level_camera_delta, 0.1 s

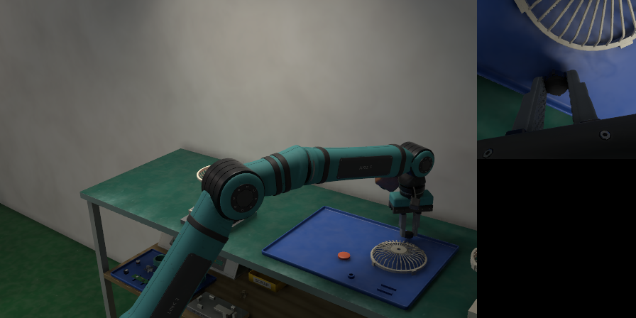R 446 829 1420, 0 100 0, -100 0 -5, 24. Camera 863, -2 38 93, 100 5 0

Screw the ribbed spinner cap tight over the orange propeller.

R441468521500470500476
